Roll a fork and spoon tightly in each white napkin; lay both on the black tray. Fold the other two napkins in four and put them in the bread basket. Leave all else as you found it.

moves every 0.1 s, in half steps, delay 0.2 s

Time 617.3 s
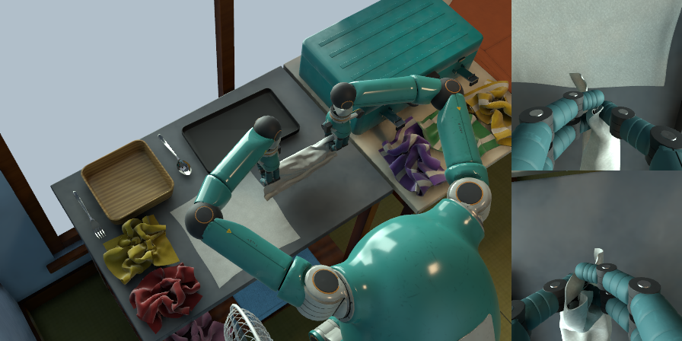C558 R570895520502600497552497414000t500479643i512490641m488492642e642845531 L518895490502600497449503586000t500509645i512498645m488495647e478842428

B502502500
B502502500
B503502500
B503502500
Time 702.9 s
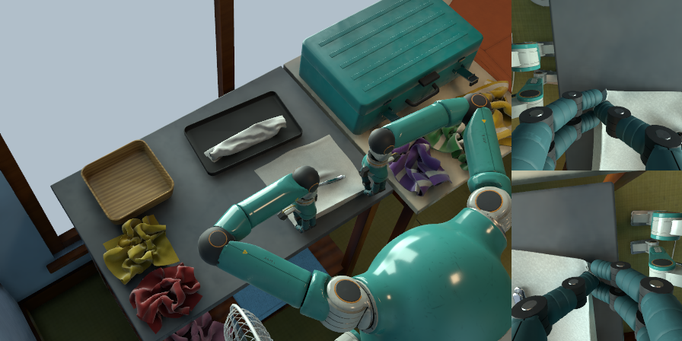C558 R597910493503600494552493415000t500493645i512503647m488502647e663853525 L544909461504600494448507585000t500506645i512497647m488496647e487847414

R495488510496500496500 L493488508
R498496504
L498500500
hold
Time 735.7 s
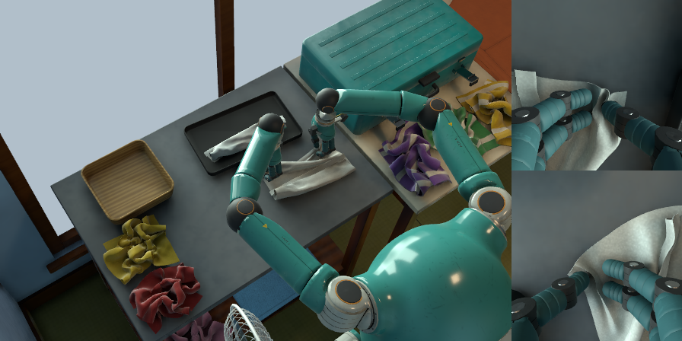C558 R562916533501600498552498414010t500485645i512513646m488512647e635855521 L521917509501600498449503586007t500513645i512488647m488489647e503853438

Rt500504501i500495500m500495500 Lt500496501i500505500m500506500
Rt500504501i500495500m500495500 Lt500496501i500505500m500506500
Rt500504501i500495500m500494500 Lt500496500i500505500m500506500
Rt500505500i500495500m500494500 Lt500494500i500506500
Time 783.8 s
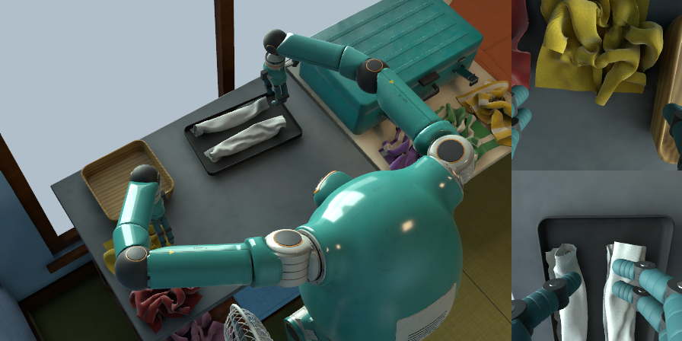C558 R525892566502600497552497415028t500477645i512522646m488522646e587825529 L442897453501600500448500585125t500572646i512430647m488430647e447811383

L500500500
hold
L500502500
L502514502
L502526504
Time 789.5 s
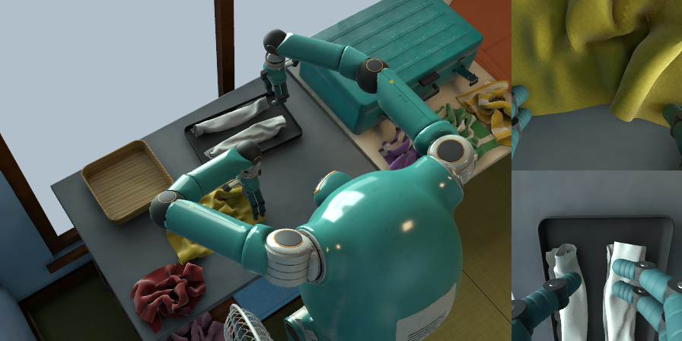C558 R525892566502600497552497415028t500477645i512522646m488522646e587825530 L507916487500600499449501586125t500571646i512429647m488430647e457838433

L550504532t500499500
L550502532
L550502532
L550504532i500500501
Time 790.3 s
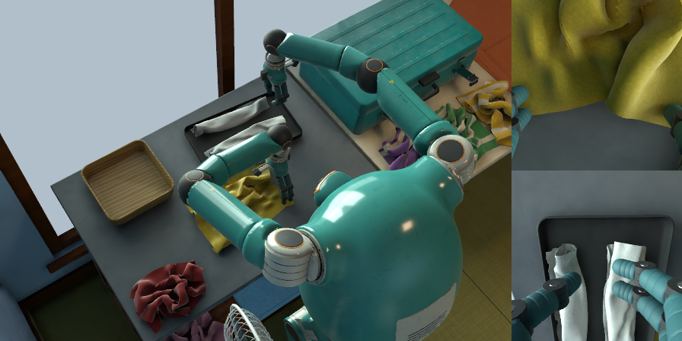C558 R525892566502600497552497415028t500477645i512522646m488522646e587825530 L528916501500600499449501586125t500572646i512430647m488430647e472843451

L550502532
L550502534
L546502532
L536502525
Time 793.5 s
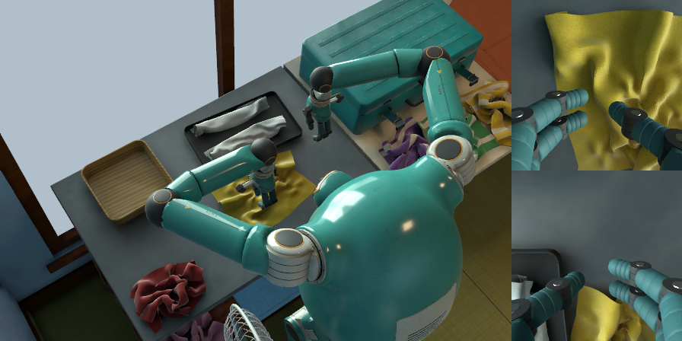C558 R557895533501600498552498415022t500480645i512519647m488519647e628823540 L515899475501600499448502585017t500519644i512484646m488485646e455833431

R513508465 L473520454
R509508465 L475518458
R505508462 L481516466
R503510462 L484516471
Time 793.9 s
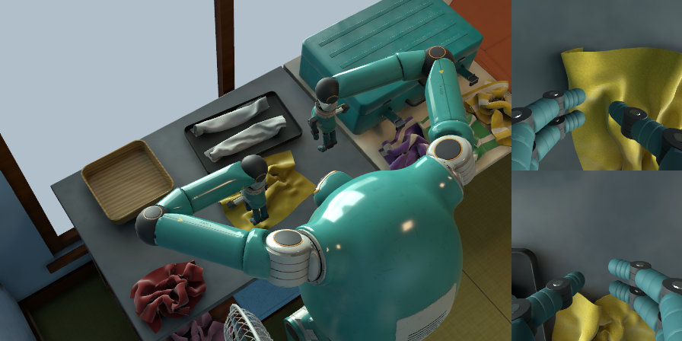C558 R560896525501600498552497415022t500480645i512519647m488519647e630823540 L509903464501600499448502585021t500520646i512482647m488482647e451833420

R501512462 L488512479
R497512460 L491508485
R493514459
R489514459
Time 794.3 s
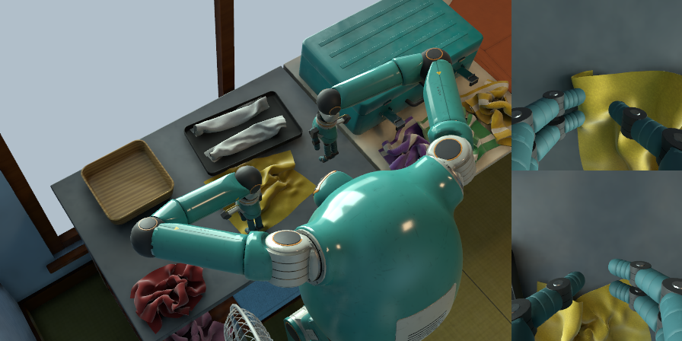C558 R561898517501600498552497415022t500480645i512519647m488519647e629824540 L506906459501600498448502585021t500520646i512481647m488481647e449834413

R487514459
R485514459
R483516459
R481516458
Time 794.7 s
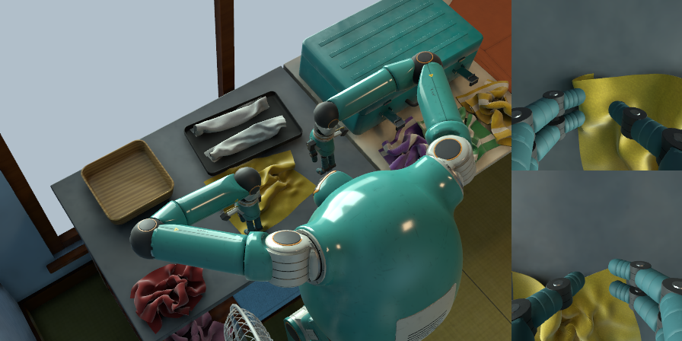C558 R558901508502600498552497415022t500480645i512519647m488519647e624828539 L505906458501600498448502585021t500520646i512481647m488481647e448834412

R479516460
R481516462
R488510477
hold
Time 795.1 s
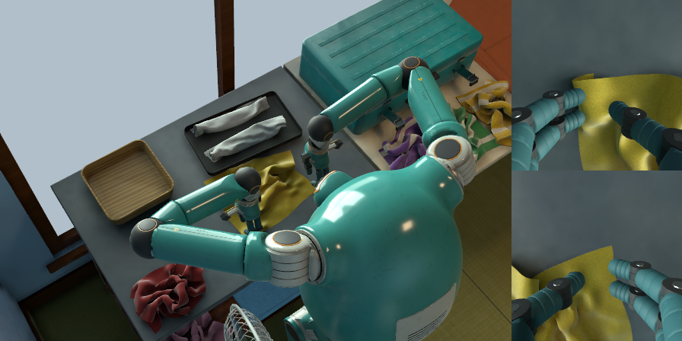C558 R554905499502600498552497415022t500480645i512519647m488519647e616832538 L505906458501600498448502585021t500520646i512481647m488481647e448834412

hold
R500500500
L500502502
L493508517498500500500
L486514531e505500516
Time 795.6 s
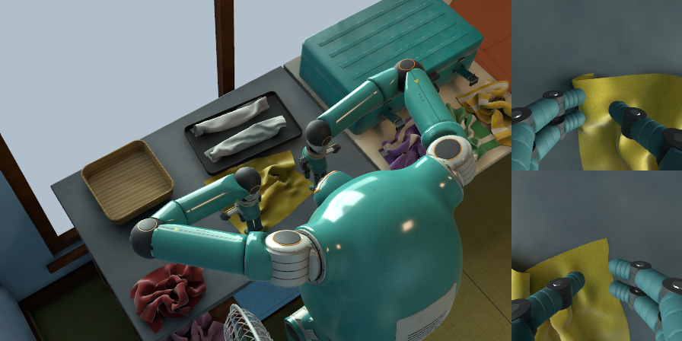C558 R553906497501600498552497415022t500480645i512519647m488519647e613834537 L505906458501600498448502585021t500520646i512481647m488481647e448834412

R500500500 L485520535e505504516
L486526531e505510514
L490536523
L493536517500500500500
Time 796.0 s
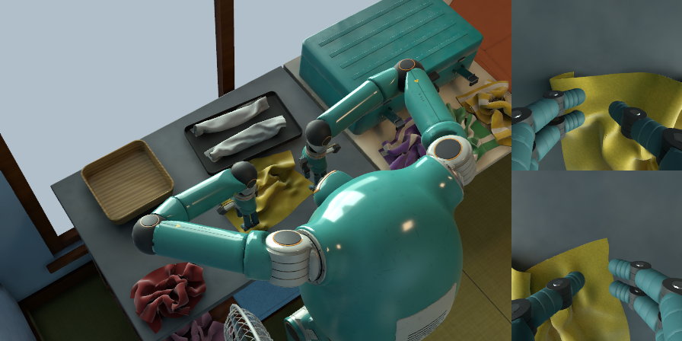C558 R553906497501600498552497415022t500480645i512519647m488519647e613833537 L503909464501600497448503585021t500520646i512481647m488481647e449834414

L497524508
hold
L500500500
hold
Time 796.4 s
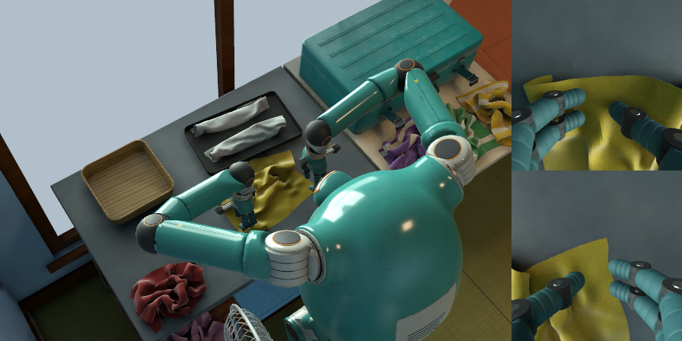C558 R553906497501600498552497415022t500480645i512519647m488519647e613834537 L502916467502600497448503585021t500520646i512481647m488481647e451838417

L498500502
L495502508
L493502513
L488500519
L486500523
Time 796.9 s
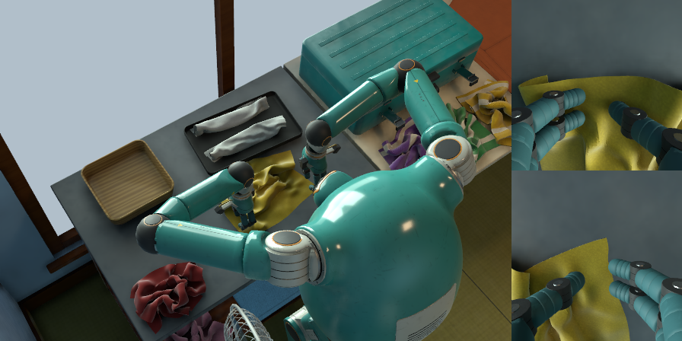C558 R553906497501600498552497415022t500480645i512519647m488519647e613834537 L501916468502600497448503585021t500520646i512481647m488481647e451838417

L486502525
L484502525
L484502527
L484502525t500501500
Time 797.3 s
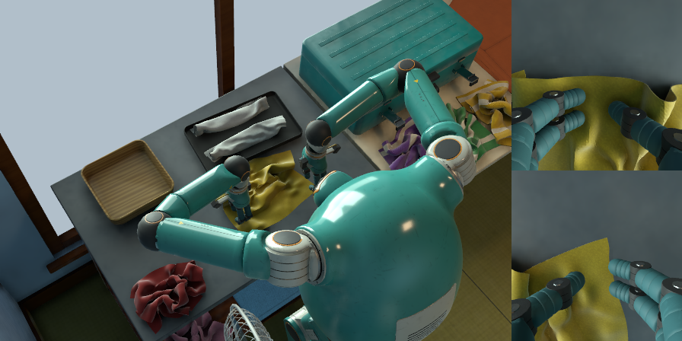C558 R553906497501600498552497415022t500480645i512519647m488519647e613834537 L498916473502600497448503585021t500519645i512481647m488481647e451838419

L488502519
L491502513
L495502508
Lt500503501
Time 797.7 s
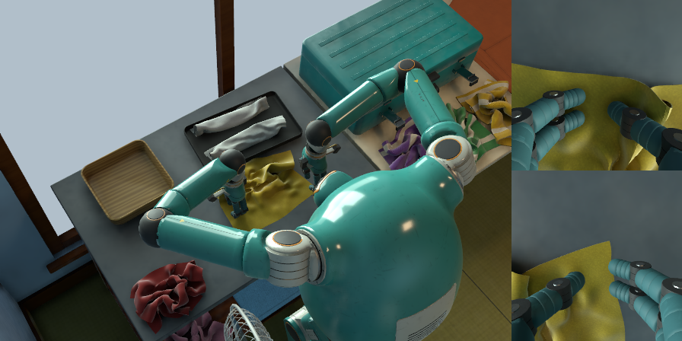C558 R553906497501600498552497415022t500480645i512519647m488519647e613834537 L495916478502600497448503585020t500519645i512481647m488481647e452838421

hold
hold
L500484500t500503501
L502468496
L507462483502500498500t500501500
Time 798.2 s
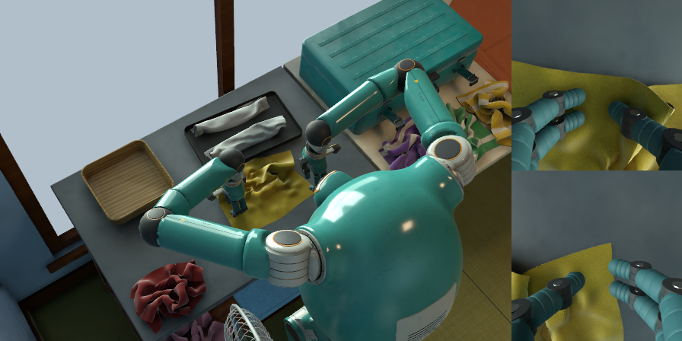C558 R553906497501600498552497415022t500480645i512519647m488519647e613834537 L495916479502600497448503585021t500520645i512481647m488481647e452838421

L515468467t500499500
L522478454500500500500
L526488450
L523498456
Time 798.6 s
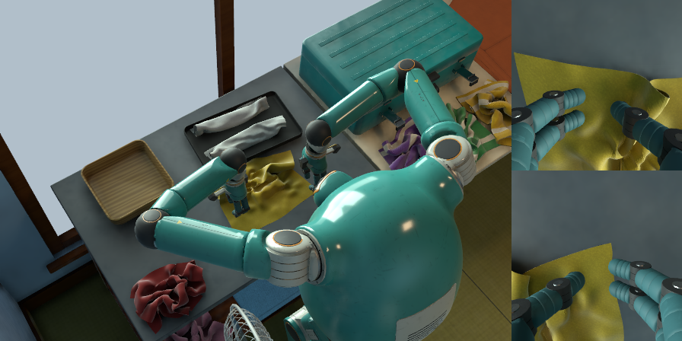C558 R553906497501600498552497415022t500480645i512519647m488519647e613834537 L497909474502600498448502585023t500521646i512481647m488481647e450834418

L519504467
L511504483
hold
hold
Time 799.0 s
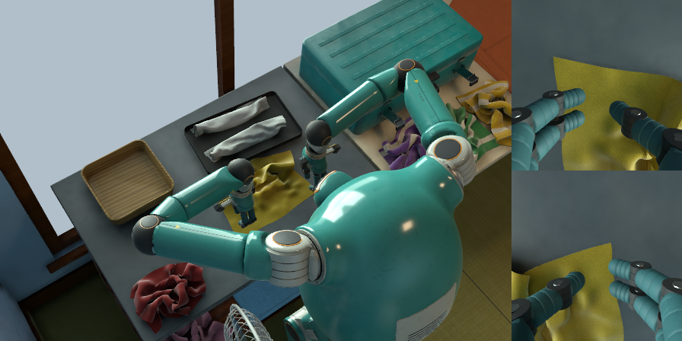C558 R553906497501600498552497415022t500480645i512519647m488519647e613834537 L501908465502600498448502585022t500521646i512481647m488481647e449834414

hold
R500510496 L501504482
R503520492 L505510464
R503528492 L505516462498500500500
R502530494 L504520470
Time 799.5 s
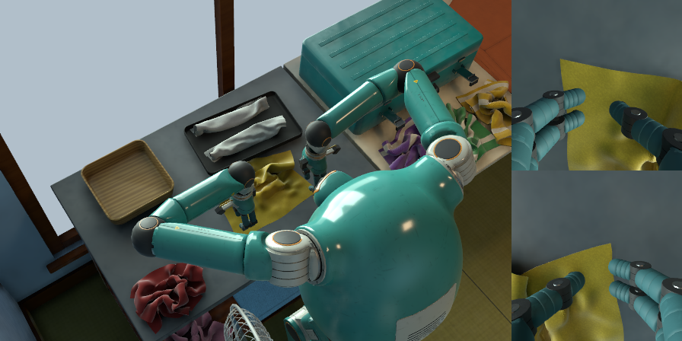C558 R553907497501600498552497415022t500480645i512519647m488519647e613834537 L502909463502600498448503585022t500521646i512481647m488481647e449834413

R502534498 L504528480
R500534500 L501534488
R500522498 L500524494
hold
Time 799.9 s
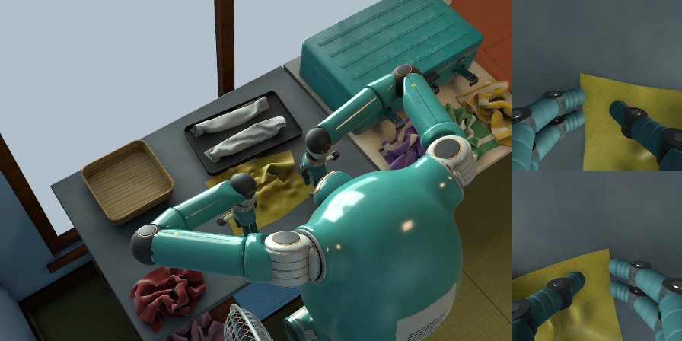C558 R554914496502600498552497415022t500480645i512519647m488519647e613838536 L503914457502600497448503585022t500520646i512481647m488481647e449837409

hold
hold
R500502500
R500504500 L500502500
R500506500 L500504500
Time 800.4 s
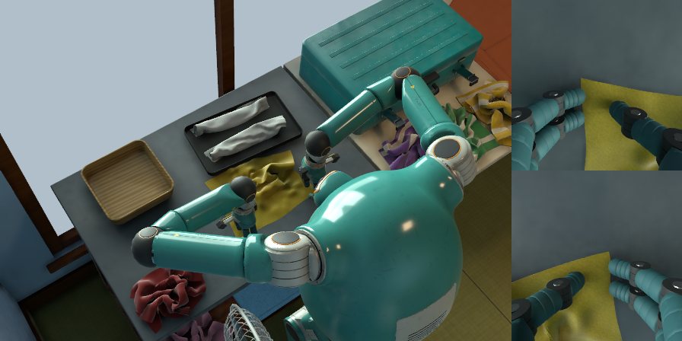C558 R554916495501600498552497415022t500480645i512519647m488519647e613840536 L503916457502600497448503585022t500520646i512481647m488481647e449838409

R500506500 L500506500
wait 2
L502504498
Rt500498501
L500504498498502500500
hold
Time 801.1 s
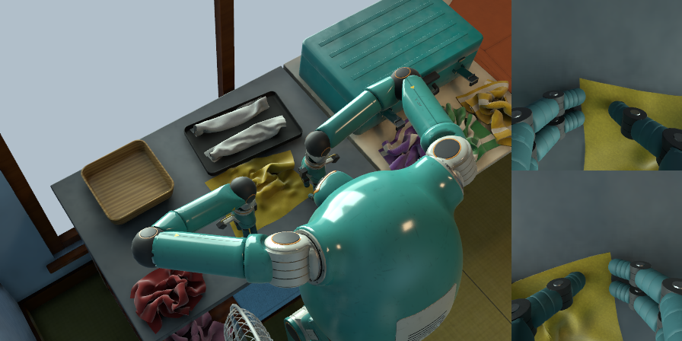C558 R553916495501600498552498415021t500481645i512519647m488519647e613840536 L503916457502600498448503585021t500520645i512481647m488481647e449839408

hold
Rt500503501i500495500m500495500 Lt500495500i500505500m500505500
Rt500504501
Ri500495500m500495500 Li500505500m500505500
Rt500505500i500495500m500494500 Lt500496500i500505500m500506500
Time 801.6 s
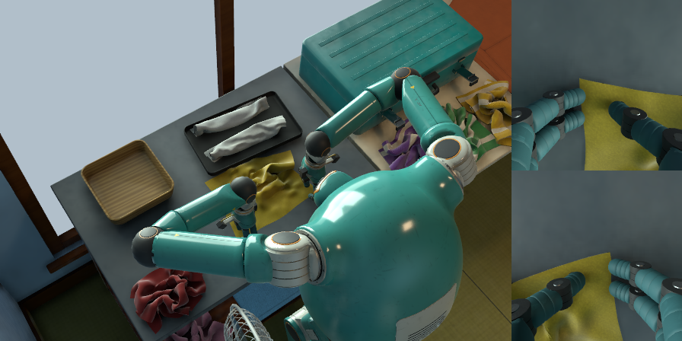C558 R553916495501600498552498415020t500481645i512518647m488519647e613840536 L503916457501600498449503586020t500519645i512482647m488482647e449839409

Rt500505500i500495500m500495500 Lt500496501i500505500m500506500
R502504498t500505500i500495500m500494500 Li500505500m500506500
Rt500504501i500495500m500494500 Lt500496501i500506500m500506500
R502504500t500504501i500495500m500494500 Lt500495500i500506500m500506500
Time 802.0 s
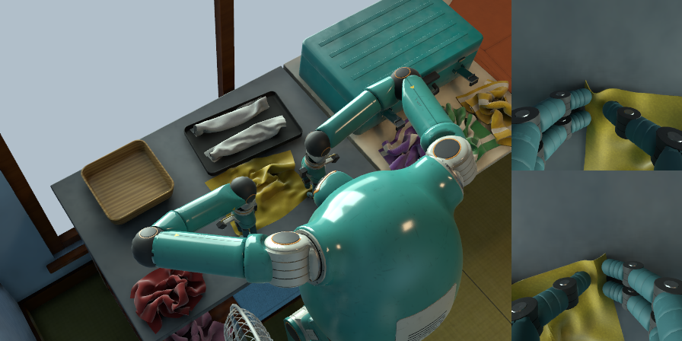C558 R553916495501600498552498415008t500487645i512512647m488512647e613840536 L503916457502600497449503586008t500514645i512488647m488488647e449839409

R502506500t500504501i500495500m500494500 Lt500494500i500506500m500507500
Rt500505500i500494500m500494500 Lt500494500i500506500m500507500
Rt500501500i500494500m500493499 Lt500494500i500506500m500506499
R502506500t500502499i500498499m500496498 Lt500493497i500506497m500507497
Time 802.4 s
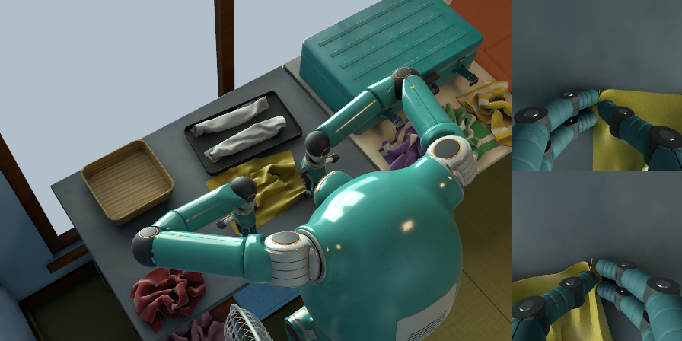C558 R553916495501600498552498415000t500492646i512507647m488507647e613840536 L503916457502600497449503586000t500509646i512494647m488494647e449839409

R502506500t500512494i500491495m500489494 L500506498t500482491i500515493m500515493
Rt500522488i500484491m500482490 L500504498t500473484i500522488m500521488
R502504500t500528483i500479488m500477487 Lt500472483i500524487m500521488
Rt500527484
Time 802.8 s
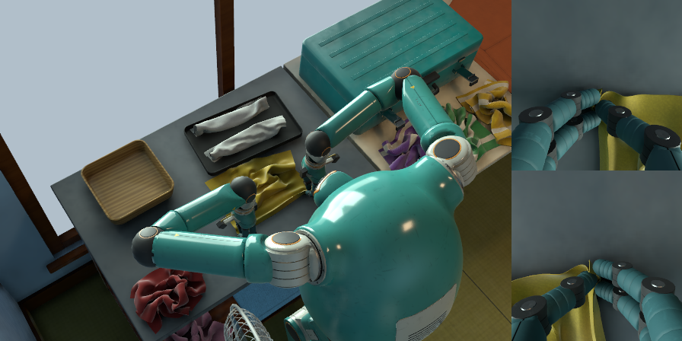C558 R553916495501600498552498415000t500492646i512505647m488505647e613840536 L503916457502600497449503586000t500507646i512495648m488498647e449839409

L500504500
hold
R502506500
hold
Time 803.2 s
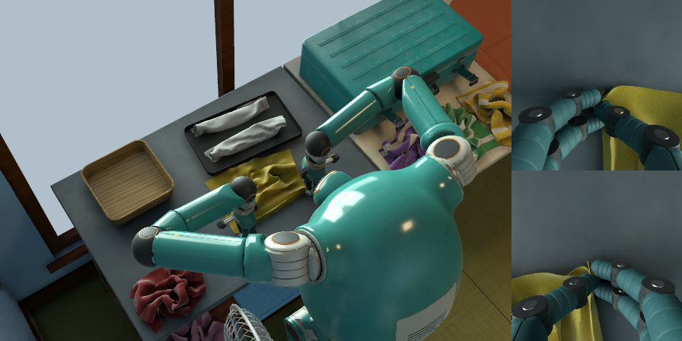C558 R553916495501600498552498415000t500494645i512503646m488505647e613840536 L503916457502600497449503586000t500506646i512495647m488501646e449839409

L498506500
hold
hold
hold
R502506500 L500504500
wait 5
R502494502 L498492500500498500500
R502480502 L498480502
R502466504 L497468508
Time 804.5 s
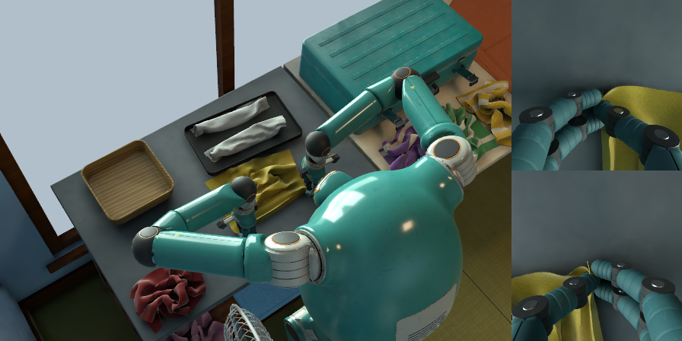C558 R554916495501600498552498415000t500494645i512503646m488505647e613840536 L503916457502600497449503586000t500506646i512496647m488502645e449839409

R504458506 L497460512
R505458510 L494458522
R505462512498502498500 L492462527
R503472510 L494470530
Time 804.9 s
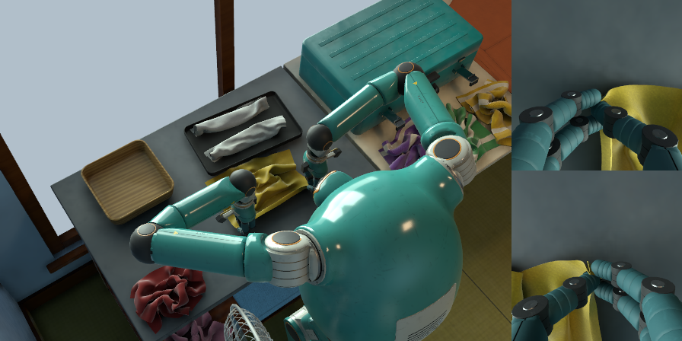C558 R554908496501600498552498415000t500494645i512503646m488505647e614836537 L502908459502600497448503585000t500503645i512496647m488503645e448835409

R503482508 L496480524
R502492504 L497490514
hold
R500500500
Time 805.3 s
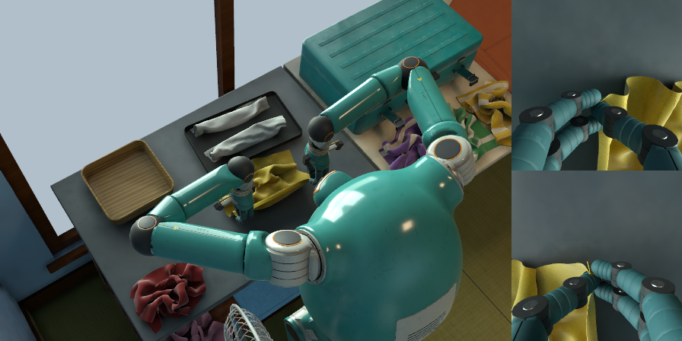C558 R555903498502600497551497414000t500494645i512503646m488505647e616832538 L501902464502600497448503585000t500503645i512496647m488503645e448832413

hold
R500500500
hold
L500502500
hold
L500502500
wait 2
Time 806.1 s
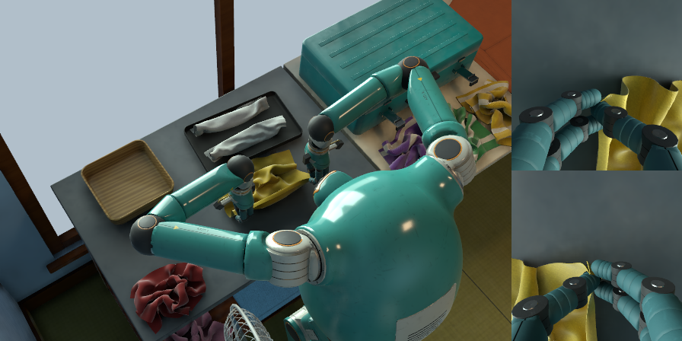C558 R555903498502600497551496414000t500494645i512503646m488505647e616832538 L501903464502600497448503585000t500503645i512496647m488503645e448832413

hold
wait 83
R492472505504498502500 L490474503504500502500
R483444511506498504500 L481446509506500504500
R479432514508500505500 L479432512508500505500
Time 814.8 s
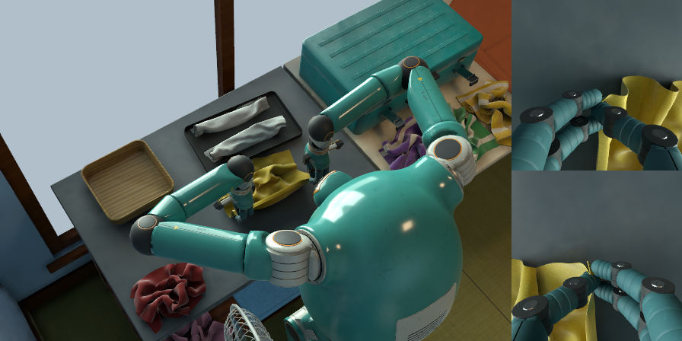C558 R555902498502600497551496414000t500494645i512503646m488505647e616832538 L501902464502600497448503585000t500503645i512496647m488503645e448832413

R479438514506500502500 L481436513506500502500
R481438519506500504500 L481438515506500504500e496456494
R483438519506500504500 L483438517506500504500
R486438521508500505500 L484436521508500505500
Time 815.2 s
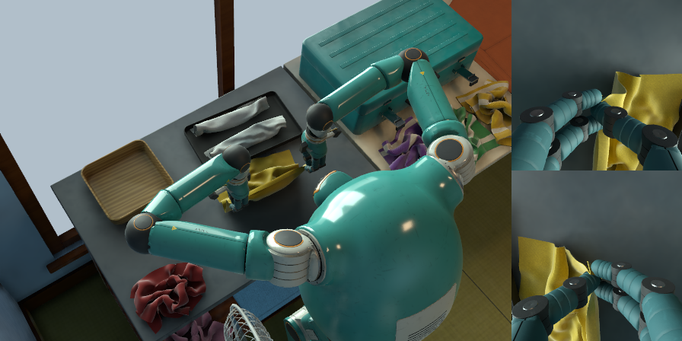C558 R550888502499600502552503415000t500494645i512503646m488505647e614824539 L496889467499600502448497585000t500503645i512496647m488503645e447824411

R486438523512500505500 L486438521510500505500
R486438523512500507500 L486438523512500507500
R484438523512500507500 L486440525512500507500
R486442525512500507500 L486440525512500507500
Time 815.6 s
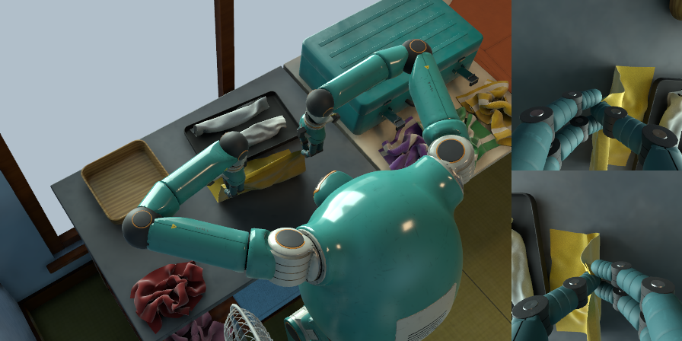C558 R547875507495599509552511415000t500494645i512503646m488505647e614815539 L493875472495599509448490585000t500503645i512496647m488503645e447816410

R486442525512500507500 L484442525512500507500
R486446523512500507500 L484444523512500507500
R484448523512500505500 L486448521510500507500
R486452523510500505500 L488452521510500507500
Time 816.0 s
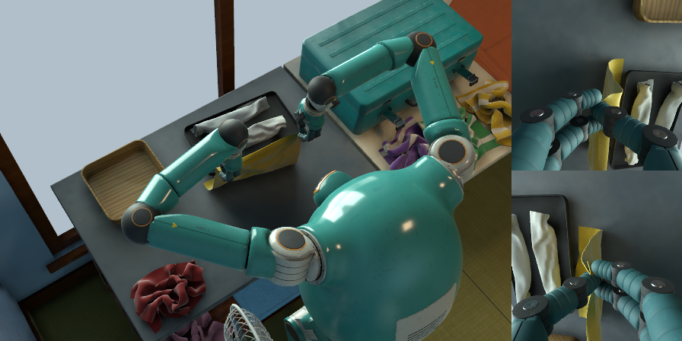C558 R544862512489598517551520416000t500495645i512503646m488505647e614808538 L489862477490598518449480584000t500503645i512496647m488503645e447810410

R486454521508500505500e502468494 L488454523510500505500t500477485
R488456521508500505500 L486456521508500505500
R488456521510500505500 L486456521508500505500
R488460521508500505500 L488462519508500505500
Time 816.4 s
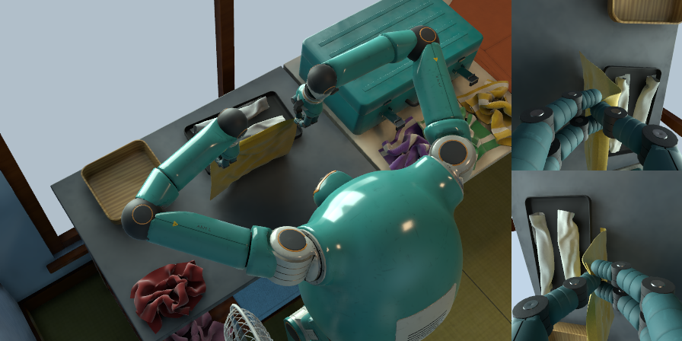C558 R540852517486596524550528418000t500495645i512503646m488505647e614801537 L487852482486596524450472582000t500503644i512496647m488503645e448806410

R488464519508500507500 L488462519508500505500
R489470517508500507500 L491468517508500507500
R491474515508500505500 L491474515508500507500
R491478513506500502500 L491480513506500504500e502486498
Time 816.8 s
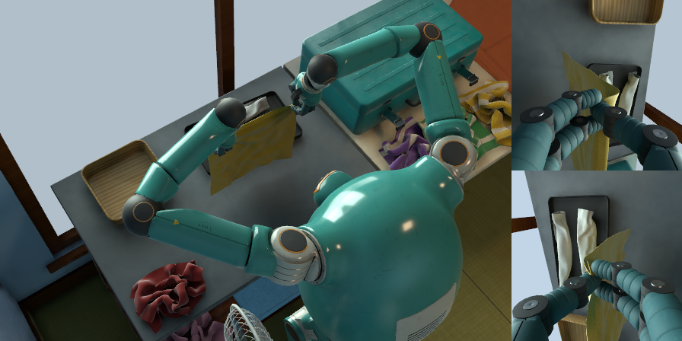C558 R538844521482594529549534420000t500495645i512503646m488505647e615797536 L484843486482594529451466580000t500503644i512496647m488503645e449803411

R493484512504500502500 L493484512504500502500
R493488510504500502500 L493488510
R495492508 L495492508502500500500
R498496504
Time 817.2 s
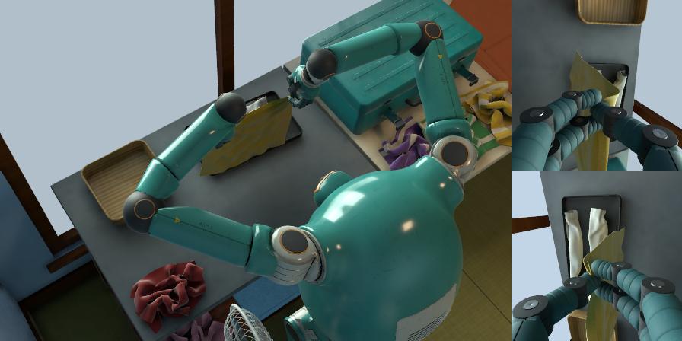C558 R536839524480592533548539421000t500495645i512503646m488505647e615795535 L482839489480592533452461579000t500503644i512496647m488503645e449800412

L498498502
hold
R500500500 L500500500
hold
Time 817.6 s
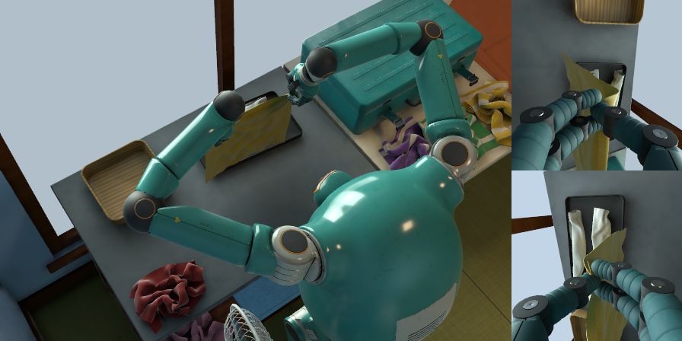C558 R536838525479592533548539422000t500495645i512503646m488505647e614794535 L481838490480592533452461579000t500503644i512496647m488503645e450800412

hold
hold
hold
hold
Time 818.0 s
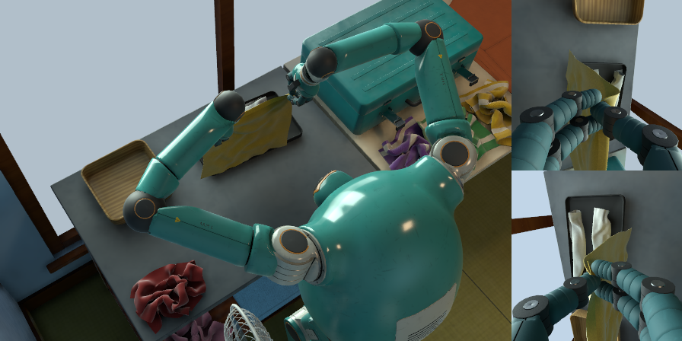C558 R536838525479592533548539421000t500495645i512503646m488505647e614794535 L482839490480592533452461579000t500503644i512496647m488503645e450800412

hold
hold
hold
hold
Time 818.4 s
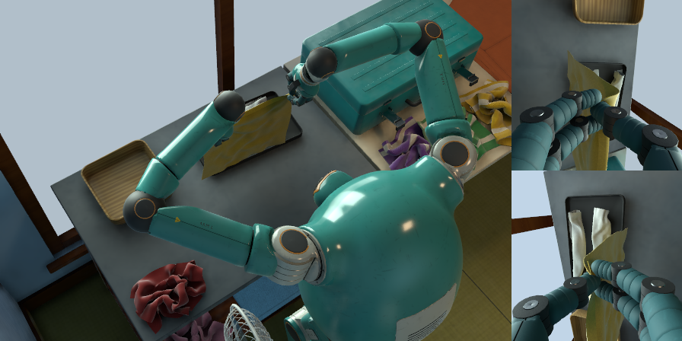C558 R536838525479592533548539422000t500495645i512503646m488505647e614794535 L482839490480592533452461579000t500503644i512496647m488503645e450800412

hold
hold
hold
hold
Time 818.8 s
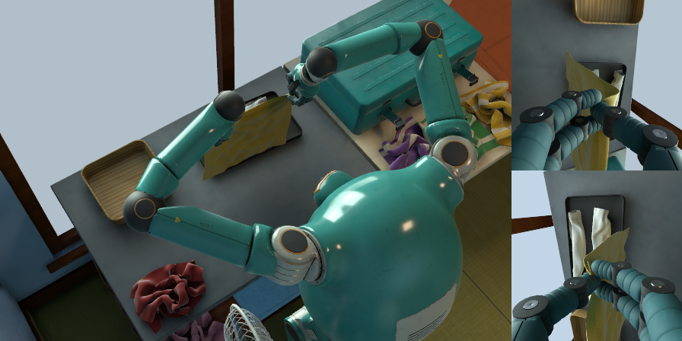C558 R536838525479592533548539422000t500495645i512503646m488505647e614794535 L482839490480592533452461579000t500503644i512496647m488503645e450800412

hold
hold
R500510500498500498500 L500512500498500500500
R500522498496500498500 L502522498496500498500
R500530498494500496500 L502530498494500496500
